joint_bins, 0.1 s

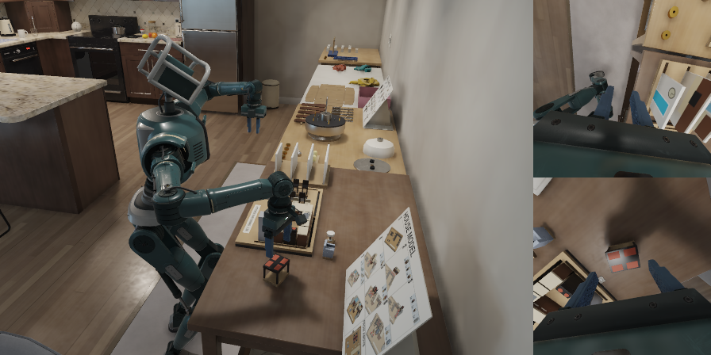R joints 105 83 -99 98 -87 95 53, 402 -472 128, 1 0 -100, -60 -80 -1, 88. L joints 126 80 -109 119 -77 102 -69, 350 361 188, -1 1 -100, 95 -32 -1, 30. Torso joints 371. Base. Camera 300 -1437 855, 6 89 -46, 100 -6 1

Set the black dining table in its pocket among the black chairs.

124 129 126 130 126 122 128 205 128 128 128 128 128 128 128 69 128 128 128 128
